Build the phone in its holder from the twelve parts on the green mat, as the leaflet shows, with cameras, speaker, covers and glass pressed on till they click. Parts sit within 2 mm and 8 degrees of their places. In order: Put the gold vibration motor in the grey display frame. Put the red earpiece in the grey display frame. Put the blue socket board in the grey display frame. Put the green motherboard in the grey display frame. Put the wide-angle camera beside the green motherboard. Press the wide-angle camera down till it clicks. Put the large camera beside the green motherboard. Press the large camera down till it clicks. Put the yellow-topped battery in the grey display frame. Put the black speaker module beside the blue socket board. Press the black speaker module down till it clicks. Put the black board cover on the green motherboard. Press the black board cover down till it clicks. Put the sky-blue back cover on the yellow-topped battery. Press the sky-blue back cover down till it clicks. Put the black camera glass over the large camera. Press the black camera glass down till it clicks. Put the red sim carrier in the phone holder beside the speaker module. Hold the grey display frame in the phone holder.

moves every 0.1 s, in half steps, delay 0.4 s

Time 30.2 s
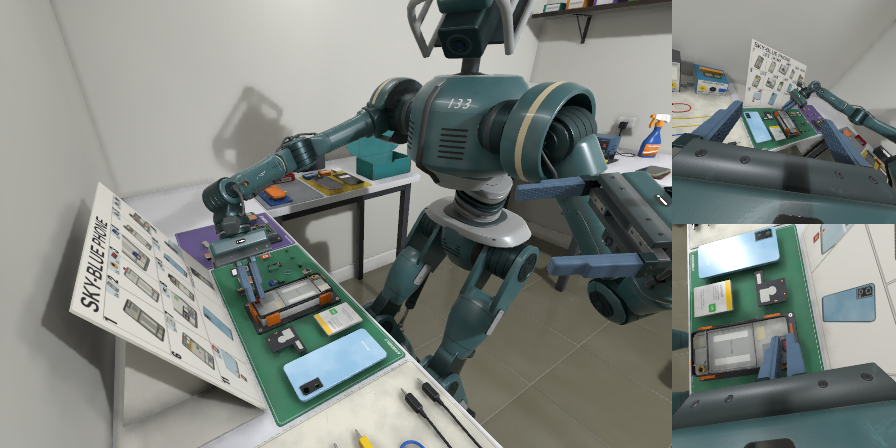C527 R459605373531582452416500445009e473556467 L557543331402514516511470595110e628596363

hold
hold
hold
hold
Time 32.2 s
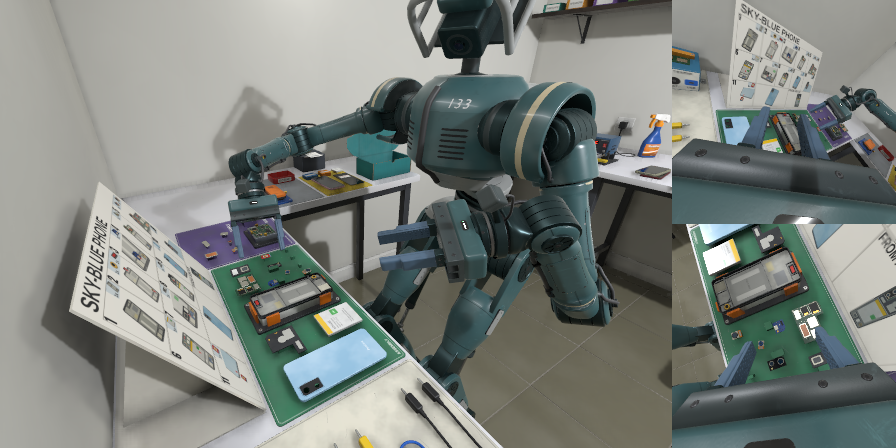C527 R456599410519582446406499466083e469555508 L513562349404525510502471596039e614603367

R492494583500514500500 L435542562496486478500e424502531
R495496557501510498500 L448534553497488482500e449490489
R498498529500506500500 L460524544498492487500e473452394
R498498514502506501500 L467524534498494487500e477408334
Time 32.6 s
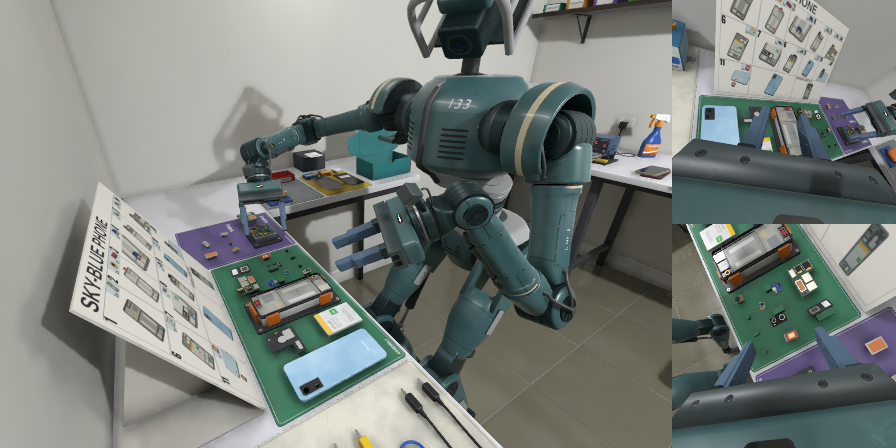C527 R454597432513582445403500476083e475551529 L497571362409541499487473595039e598605369

R498500512 L470532531498492485500e457388349
R499500510500502500500 L463540539499490481500e426396405
L455546545498488479500e408424466
L449550552499486477500e399456516
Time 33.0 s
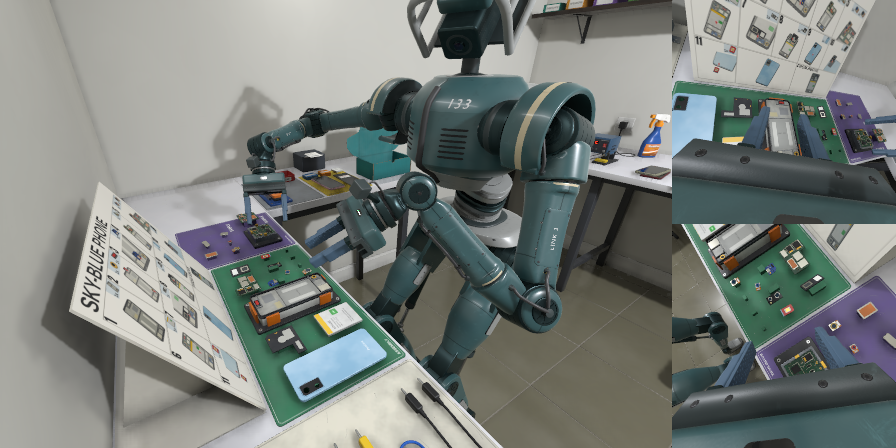C527 R453596443509582444401499483083e481547540 L486578373415552491477478595039e586601363

L448554562497484474500e396472546
L448558562498484472500e398464553
L450560556498484472500e403450552
L458556544497486474500e419448549
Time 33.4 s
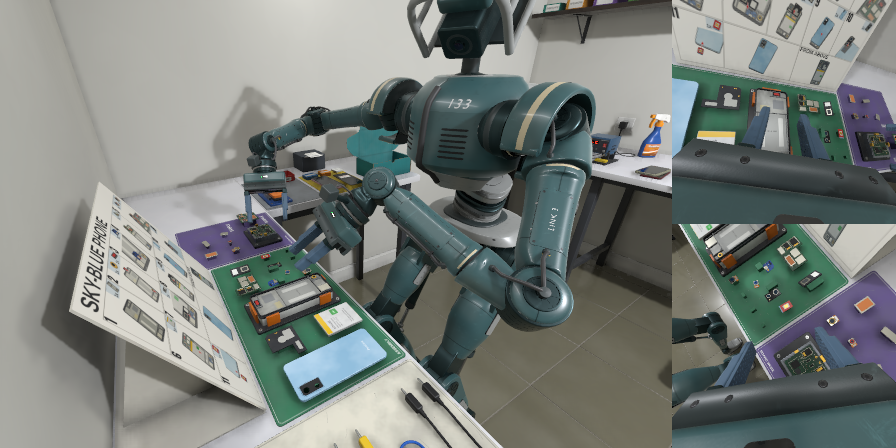C527 R453596444508582444401499485083e482546542 L477587382424563483465483592039e572581343

L465546533496488478500e436454546
L477534520498490485500e458468535
L486522511499494489500e477480522
L494510505e488490511
